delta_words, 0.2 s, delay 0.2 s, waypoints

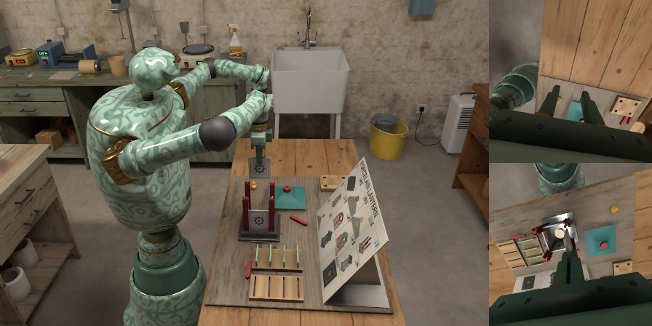R 21 732 1189, 0 100 1, 9 -1 100, 3. L 35 772 1560, 0 100 0, 100 0 -9, 40. Base. Camera 1839, -2 53 85, 100 4 0

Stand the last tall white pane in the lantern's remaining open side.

R left 1 down 11 away 1 tipaway 0 close 3 L right 0 B500500500
